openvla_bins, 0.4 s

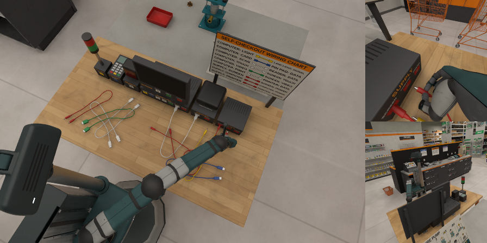R 237 82 1259, -16 -28 95, 84 46 28, 0, tips 16 36 106, 19 56 108, 6 45 63. Base. Camera 2088, 0 -35 -94

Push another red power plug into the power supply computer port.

128 127 129 124 123 129 0 128 126 130 127 130 130 128 128 127 128 128 128
